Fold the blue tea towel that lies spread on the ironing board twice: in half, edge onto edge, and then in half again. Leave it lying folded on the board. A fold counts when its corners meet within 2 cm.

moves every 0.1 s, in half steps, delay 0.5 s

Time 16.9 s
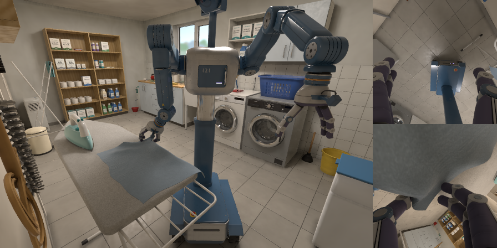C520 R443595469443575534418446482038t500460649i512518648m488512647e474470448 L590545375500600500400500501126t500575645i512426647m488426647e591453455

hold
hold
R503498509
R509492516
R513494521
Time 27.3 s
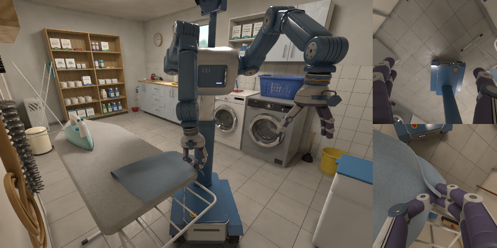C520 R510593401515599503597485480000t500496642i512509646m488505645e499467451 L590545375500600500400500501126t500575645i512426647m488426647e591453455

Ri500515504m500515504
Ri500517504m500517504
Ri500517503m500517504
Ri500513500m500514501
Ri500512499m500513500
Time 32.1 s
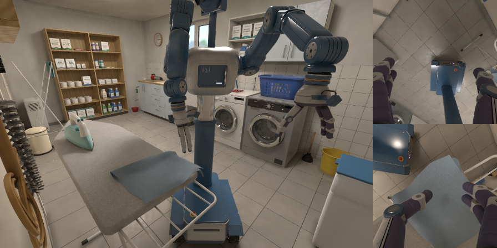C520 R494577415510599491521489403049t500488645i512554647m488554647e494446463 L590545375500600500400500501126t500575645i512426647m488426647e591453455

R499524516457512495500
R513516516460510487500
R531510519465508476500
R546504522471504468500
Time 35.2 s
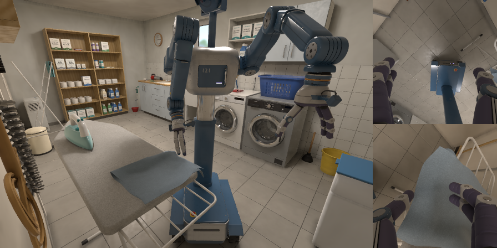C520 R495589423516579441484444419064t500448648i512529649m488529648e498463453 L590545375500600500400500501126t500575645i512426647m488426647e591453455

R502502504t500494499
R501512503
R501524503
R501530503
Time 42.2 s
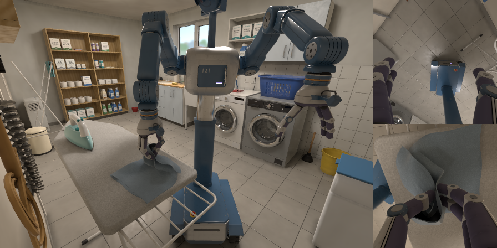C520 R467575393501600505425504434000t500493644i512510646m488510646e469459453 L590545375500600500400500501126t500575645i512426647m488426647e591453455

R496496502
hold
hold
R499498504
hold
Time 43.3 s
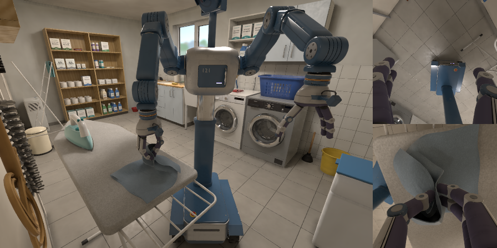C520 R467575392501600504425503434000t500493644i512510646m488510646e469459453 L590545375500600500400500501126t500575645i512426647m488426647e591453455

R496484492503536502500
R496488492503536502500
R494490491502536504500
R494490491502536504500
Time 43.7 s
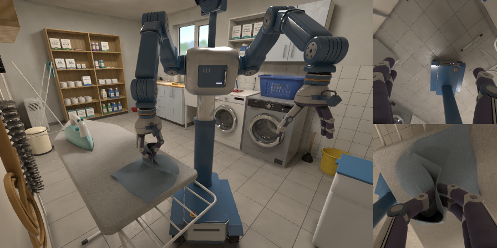C520 R467573390501600505413503452000t500493644i512510647m488510646e469459453 L590545375500600500400500501126t500575645i512426647m488426647e591453455

R492490490501536503500
R492492490503536502500
R491494489503536502500
R491492489503536502500
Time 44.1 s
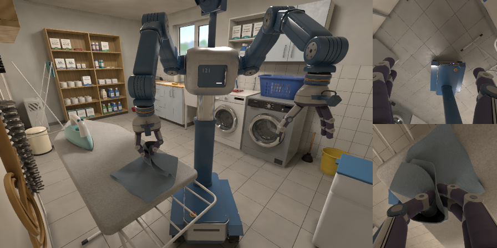C520 R466570388501600507403503476000t500493644i512510647m488510646e469460452 L590545375500600500400500501126t500575645i512426647m488426647e591453455

R493492493502530501500
R497496501502516501500
hold
hold
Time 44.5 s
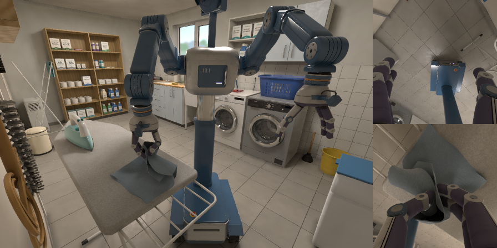C520 R465569385501600509400501501000t500493644i512510647m488510646e468463451 L590545375500600500400500501126t500575645i512426647m488426647e591453455

hold
hold
R493498495493502503500
R489498485486504503500
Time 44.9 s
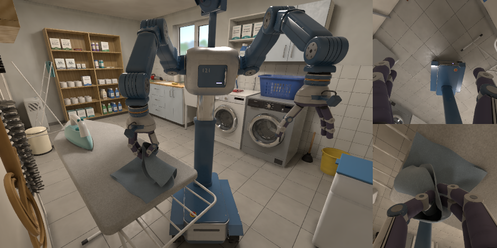C520 R464568382502599511402500518000t500493644i512510647m488510646e468465450 L590545375500600500400500501126t500575645i512426647m488426647e591453455

R487498479483504503500
R487498479483504503500
R486498481485504504500
R485498480483504503500
R486498478484504502500
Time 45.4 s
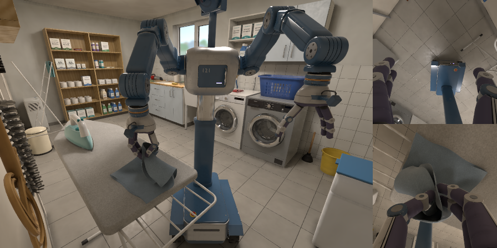C520 R463568381501600508402500519000t500493644i512510647m488510646e468465450 L590545375500600500400500501126t500575645i512426647m488426647e591453455

R486498481486504503500
R491498489491502503500
hold
hold
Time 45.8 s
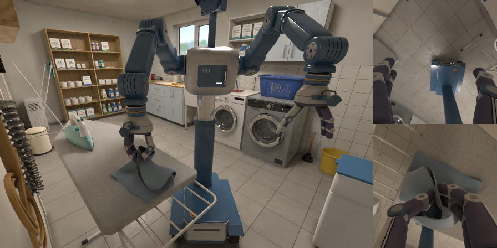C520 R461568375499600497402500521000t500493644i512510647m488510646e467465451 L590545375500600500400500501126t500575645i512426647m488426647e591453455

R500498507
hold
hold
hold
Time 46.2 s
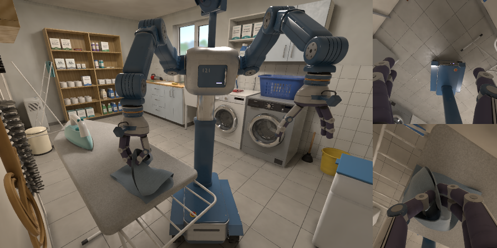C520 R458568371498599489403500523000t500493644i512510647m488510646e466465451 L590545375500600500400500501126t500575645i512426647m488426647e591453455

R499490509502486501500
R498484511503470502500
R498482511502462504500
R498486513502462504500
R498488513502460504500
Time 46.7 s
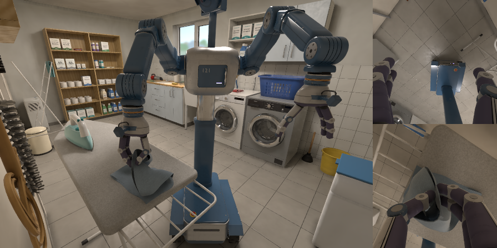C520 R459569371498599489403500523000t500493644i512510647m488510646e466465451 L590545375500600500400500501126t500575645i512426647m488426647e591453455

R497492512502462504500
R496494509502462504500
R495496511502462504500
R497496512502462504500
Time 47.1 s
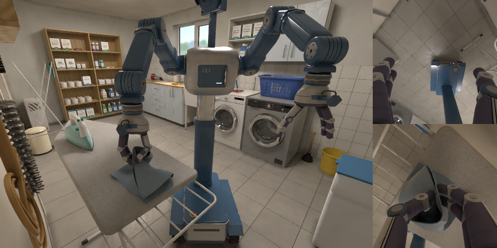C520 R459566371498599490400498503000t500493644i512510647m488510646e466463451 L590545375500600500400500501126t500575645i512426647m488426647e591453455

R497496512502462504500
R497498512502462504500
R497498512502464501500
R498498511502478501500
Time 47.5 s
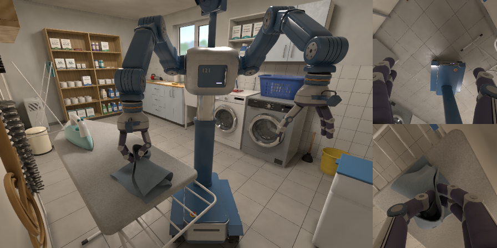C520 R458565373498600491403496475000t500493644i512510647m488510646e465462452 L590545375500600500400500501126t500575645i512426647m488426647e591453455

hold
hold
hold
hold
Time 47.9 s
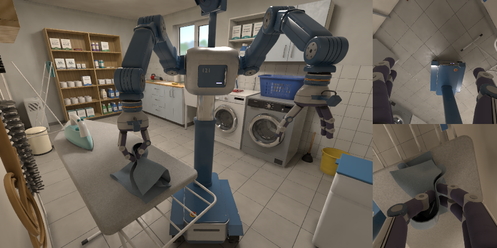C520 R458565374498600492414495449000t500493644i512510647m488510646e465462452 L590545375500600500400500501126t500575645i512426647m488426647e591453455

hold
hold
hold
hold
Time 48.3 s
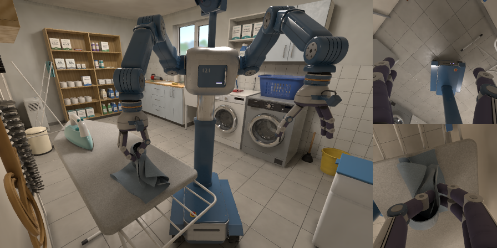C520 R458565374499600493418495444000t500493644i512510647m488510646e465462452 L590545375500600500400500501126t500575645i512426647m488426647e591453455

hold
R498510513495502497500
R498522521493506493500
R496524527494506491500
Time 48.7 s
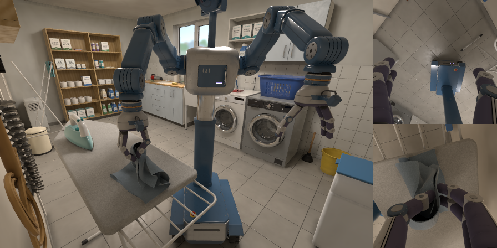C520 R458565374499600493417495444000t500493644i512510647m488510646e465462452 L590545375500600500400500501126t500575645i512426647m488426647e591453455

R499520530495504494500
R501516534496500495500
R501514537
R499516538499498497500
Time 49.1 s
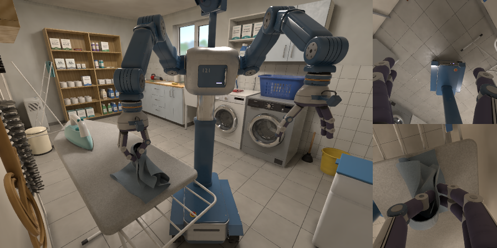C520 R458567375500600491417495445000t500493644i512510647m488510646e463461453 L590545375500600500400500501126t500575645i512426647m488426647e591453455

R497516537
R495518535501496498500
R495520533501494498500
R495522533501492498500
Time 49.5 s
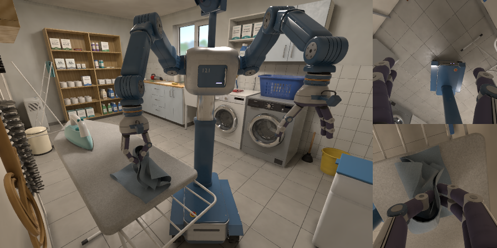C520 R458571381505599488416498446000t500493644i512510647m488510646e460459455 L590545375500600500400500501126t500575645i512426647m488426647e591453455

R496520531500492500500
R495512521
R497502512
hold
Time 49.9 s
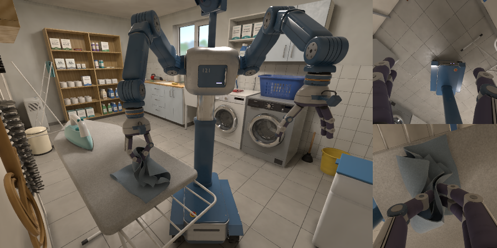C520 R458575387507599488417499444000t500493644i512510647m488510646e457458456 L590545375500600500400500501126t500575645i512426647m488426647e591453455

hold
hold
hold
R495498507
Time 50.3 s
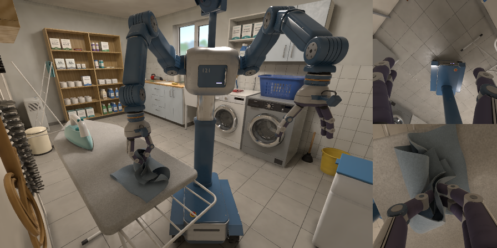C520 R458579391508599488420499440000t500493644i512510647m488510646e456459456 L590545375500600500400500501126t500575645i512426647m488426647e591453455

hold
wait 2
R494498505501484503500
R489498505503468507500
R488500507503462507500
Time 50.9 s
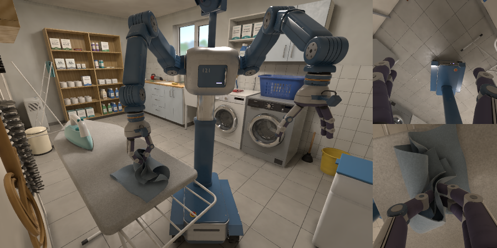C520 R458579391508599488420499440000t500493644i512510647m488510646e456459457 L590545375500600500400500501126t500575645i512426647m488426647e591453455

R489500505503462507500
R489500505503460507500
R488500504503458507500
R488500504503458507500
R488500504503460507500
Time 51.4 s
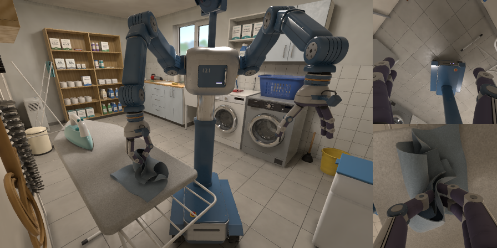C520 R457579391507599491429498430000t500493644i512510647m488510646e456459456 L590545375500600500400500501126t500575645i512426647m488426647e591453455

R487500501501462506500
R487502501501462506500
R487502501501462506500
R487502501504460505500
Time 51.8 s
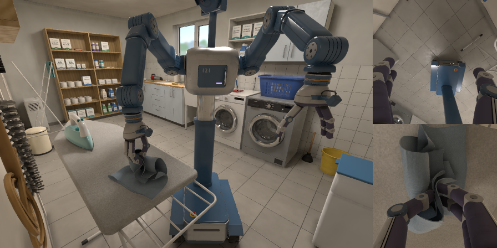C520 R455580391505600494453497412000t500493644i512510647m488510646e456461455 L590545375500600500400500501126t500575645i512426647m488426647e591453455

R487502501504460505500
R487502501502464504500
R491500503501476503500
hold
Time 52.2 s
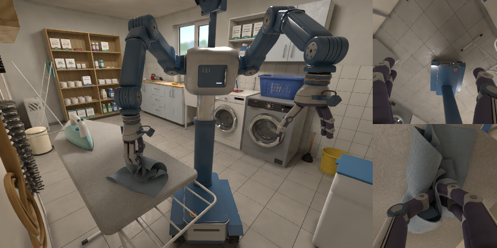C520 R453580391503600497479497402000t500493644i512510647m488510646e456463454 L590545375500600500400500501126t500575645i512426647m488426647e591453455

hold
hold
R503486507502516501500
R507476507503532502500
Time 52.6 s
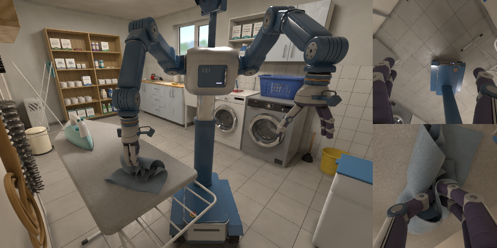C520 R451581390501600499506499400000t500493644i512510647m488510646e456465453 L590545375500600500400500501126t500575645i512426647m488426647e591453455

R509470508503538502500
R510470510503540502500
R510472510504540501500
R510474510504540501500
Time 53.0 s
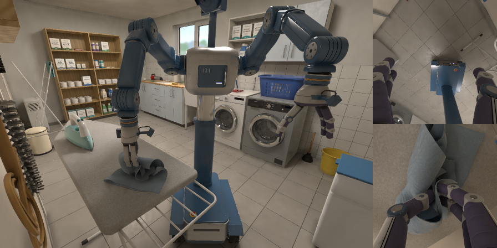C520 R451581390501600499507499400000t500493644i512510647m488510646e456464453 L590545375500600500400500501126t500575645i512426647m488426647e591453455

R509476508502540501500
R509478508502540501500
R509478508503538502500
R512478508503540502500
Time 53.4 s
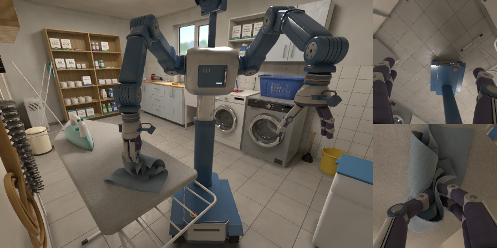C520 R453576391500600502480502402000t500493644i512510647m488510646e459461454 L590545375500600500400500501126t500575645i512426647m488426647e591453455

R510482507502540501500
R507484507502540501500
R505486506503538502500
R505488503503538502500
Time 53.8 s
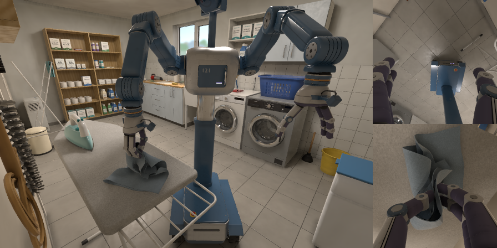C520 R455572391501600504454504411000t500493644i512510647m488510646e460458456 L590545375500600500400500501126t500575645i512426647m488426647e591453455

R505490503503538502500
R505492506503540502500
R504492505503540502500
R505492503503536502500
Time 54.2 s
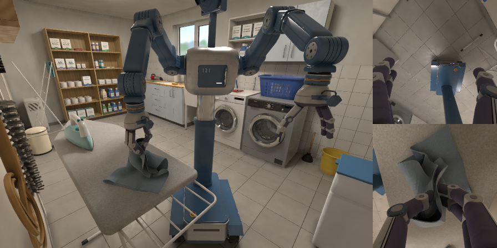C520 R458568392501600505431504428000t500493644i512510647m488510646e462456456 L590545375500600500400500501126t500575645i512426647m488426647e591453455

R502494504501524503500
hold
hold
R498496506500500500500
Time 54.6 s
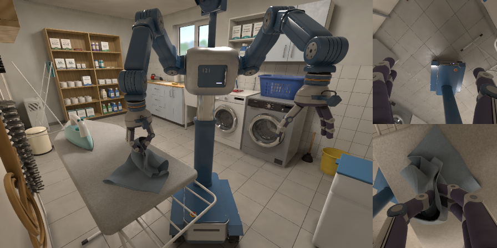C520 R459567392501600508414505449000t500493644i512510647m488510646e463456456 L590545375500600500400500501126t500575645i512426647m488426647e591453455

hold
hold
hold
R495514504
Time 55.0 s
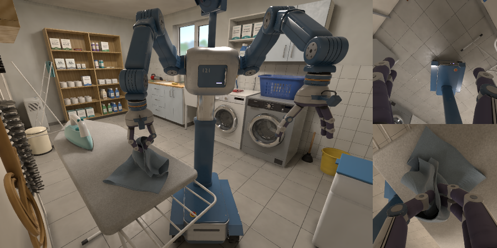C520 R460566392501600508408504462000t500493644i512510647m488510646e463456456 L590545375500600500400500501126t500575645i512426647m488426647e591453455

R492528504503500499500
R491536506
R491538503503498499500
R488536499503496499500
R486534495503494499500
R486532493503492499500
